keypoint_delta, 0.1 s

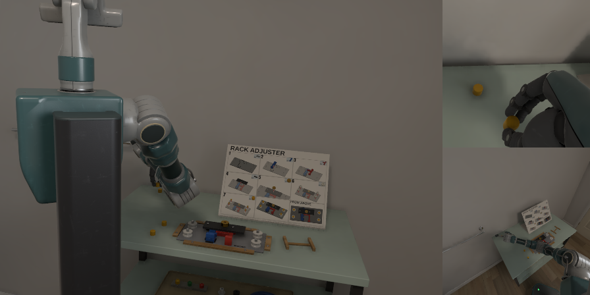R -239 539 1516, -16 96 21, 74 -2 67, 13, tips 15 33 124, 24 61 125, 7 61 125, -10 42 60, -21 40 54. Base. Camera 1478, 2 23 97, 100 -7 0

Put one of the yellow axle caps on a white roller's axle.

R550500451514499512497500492t501506498i499498499m500497499r500499500l500500499 B500500500
